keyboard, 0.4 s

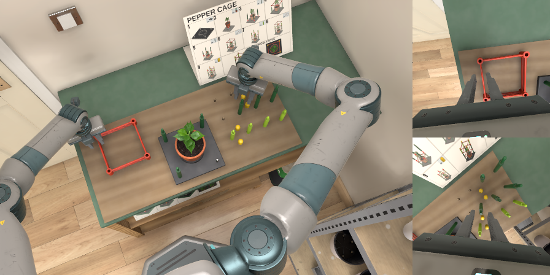R 133 1269 555, 0 100 0, 92 0 -39, 38. L -403 1347 411, 0 100 0, 91 0 40, 30. Base. Camera 1428, 0 95 30, 100 0 0

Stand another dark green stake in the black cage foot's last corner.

R> f42 q1
